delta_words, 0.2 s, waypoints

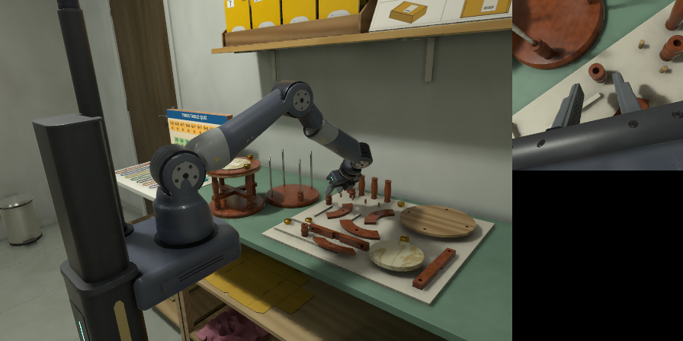R 256 508 1266, -26 76 59, 91 0 41, 41. Base. Camera 583, -2 31 95, 100 7 0

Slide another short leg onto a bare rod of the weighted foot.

R left 1 down 2 away 2 B500500500
